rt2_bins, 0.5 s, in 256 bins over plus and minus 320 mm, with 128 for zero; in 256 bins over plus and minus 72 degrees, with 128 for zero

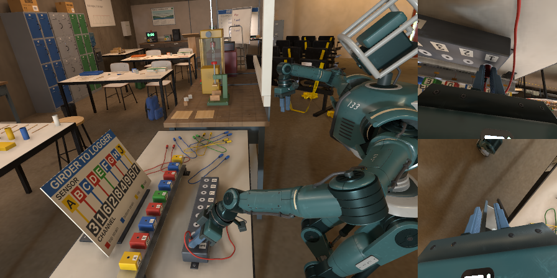R 319 -410 219, -8 6 -99, 65 76 -1, 29. L 586 405 61, 64 8 -76, -13 99 0, 13. Base. Camera 359 938 672, 25 -87 -42, -97 -25 -6

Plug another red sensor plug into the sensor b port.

0 128 128 128 128 128 128 189 128 128 128 128 128 128 189 128 128 128
